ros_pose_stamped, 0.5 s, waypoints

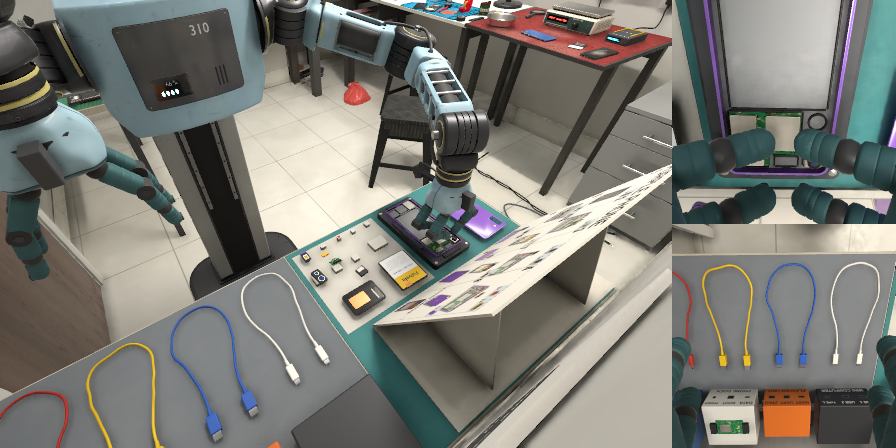R 463 -198 1046, 0 0 -100, 0 100 0, 112, tips 19 -66 131, 19 66 131, -19 66 131, -19 -66 131. L 543 298 799, 8 1 -100, -1 100 0, 9, tips 19 13 109, 19 -12 109, -19 -12 109, -19 12 109. Base. Camera 809 -123 1297, -59 37 -71, 56 83 -3
right_pose: {position: {x: 0.4633, y: -0.1980, z: 1.0464}, orientation: {x: 0.000, y: -1.000, z: 0.000, w: 0.001}}
right_gripper: {position: 0.1117}
right_thumb: {thumb_x: 0.0186, thumb_y: -0.0658, thumb_z: 0.1312}
right_index: {index_x: 0.0186, index_y: 0.0657, index_z: 0.1312}
right_middle: {middle_x: -0.0186, middle_y: 0.0657, middle_z: 0.1312}
right_ring: {ring_x: -0.0186, ring_y: -0.0657, ring_z: 0.1312}
left_pose: {position: {x: 0.5428, y: 0.2976, z: 0.7991}, orientation: {x: -0.004, y: 0.999, z: 0.002, w: 0.042}}
left_gripper: {position: 0.0089}
left_thumb: {thumb_x: 0.0186, thumb_y: 0.0127, thumb_z: 0.1086}
left_index: {index_x: 0.0186, index_y: -0.0124, index_z: 0.1086}
left_middle: {middle_x: -0.0186, middle_y: -0.0122, middle_z: 0.1089}
left_ring: {ring_x: -0.0186, ring_y: 0.0123, ring_z: 0.1088}
base: {forward: 0.0000, left: 0.0000, turn_left: 0.000}

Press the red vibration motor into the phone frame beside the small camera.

right_pose: {position: {x: 0.4634, y: -0.1985, z: 1.0463}, orientation: {x: 0.000, y: -1.000, z: 0.000, w: 0.001}}
left_pose: {position: {x: 0.4007, y: 0.1451, z: 0.7932}, orientation: {x: -0.001, y: 1.000, z: 0.002, w: -0.010}}
left_gripper: {position: 0.0115}
left_thumb: {thumb_x: 0.0186, thumb_y: 0.0139, thumb_z: 0.1086}
left_index: {index_x: 0.0186, index_y: -0.0139, index_z: 0.1085}
left_middle: {middle_x: -0.0186, middle_y: -0.0134, middle_z: 0.1088}
left_ring: {ring_x: -0.0186, ring_y: 0.0134, ring_z: 0.1087}
